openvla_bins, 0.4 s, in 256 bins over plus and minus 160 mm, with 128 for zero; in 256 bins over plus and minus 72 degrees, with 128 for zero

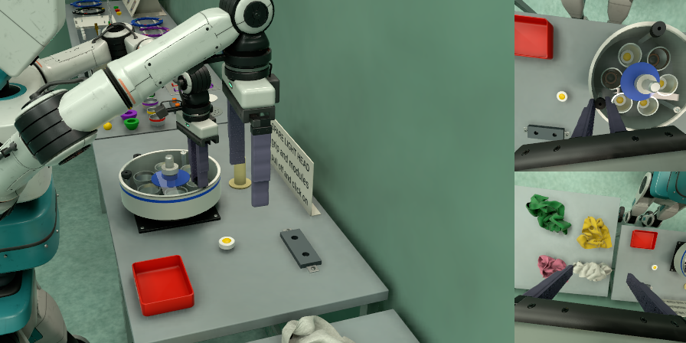R -14 7 972, 0 88 47, -27 -45 85, 128. L -143 19 1545, 0 89 47, -54 -39 74, 24. Camera 866, 0 -88 -47

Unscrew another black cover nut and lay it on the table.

128 128 128 128 128 128 255 128 128 128 128 56 89 29
